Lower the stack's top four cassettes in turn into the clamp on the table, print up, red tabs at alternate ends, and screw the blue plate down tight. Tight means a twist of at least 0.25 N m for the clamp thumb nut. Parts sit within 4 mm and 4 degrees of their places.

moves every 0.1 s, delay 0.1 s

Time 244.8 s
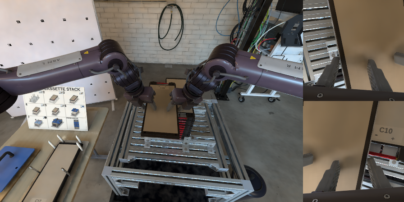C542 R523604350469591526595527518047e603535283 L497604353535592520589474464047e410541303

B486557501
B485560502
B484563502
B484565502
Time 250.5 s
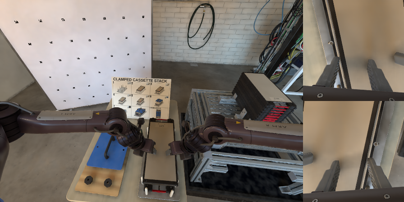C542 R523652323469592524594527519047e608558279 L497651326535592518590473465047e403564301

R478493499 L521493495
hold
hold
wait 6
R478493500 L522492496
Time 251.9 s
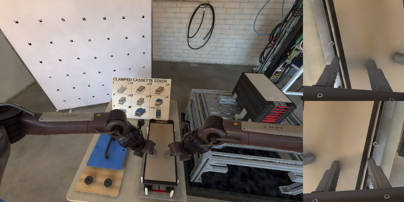C542 R523654324469592524594527519047e608559279 L497654326535592518590473465047e403565301

R478500501 L521500497
R479502500502495507500 L522501496
R479503500 L522503496501505493500
R478504499 L522504496
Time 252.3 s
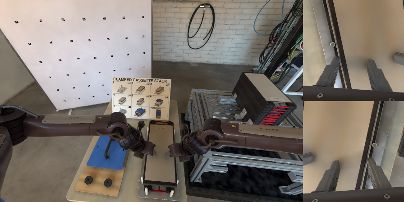C542 R523658324468592523594527519047e607560280 L497657327535592518590473464047e403567301

R478506499 L521506495
R478509499 L521509495
R478511499 L521511495
R478513500 L521513496
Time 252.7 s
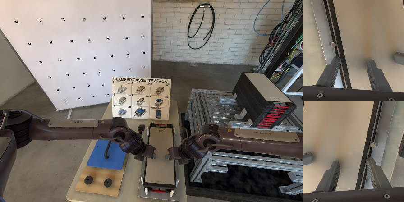C542 R523666324469592524594527519047e606565280 L497666327535592518589473464047e405571300

R478513500e491510506 L521513496
R478511500 L521510496
R478507500 L521507496
R478503499 L522503495
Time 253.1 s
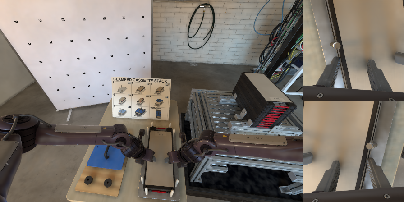C542 R523674324468592523594528519047e604568281 L497674327535592518589473464047e406575300

R478499499 L521499495
R478496500 L522495496
L522494496
R478495500
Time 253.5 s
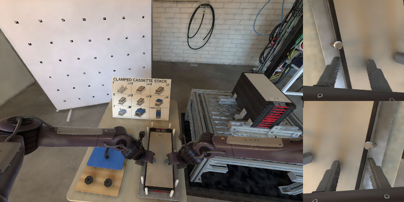C542 R523676324468592524594527520046e603570282 L497676327535592518589473464046e407577300

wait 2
R480495500 L520495496
R482495499 L518495496
R486496499 L514496496
R490496498 L510496497
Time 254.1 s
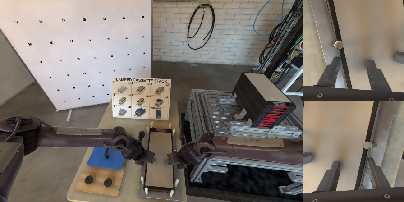C542 R524676324468591524594528520045e603570282 L497676327536591519589473463045e407577300

R494496498 L506496497
R497495497501497504500 L502496497
R500491496 L499492496
R503485495502499501500 L496486496501501498500
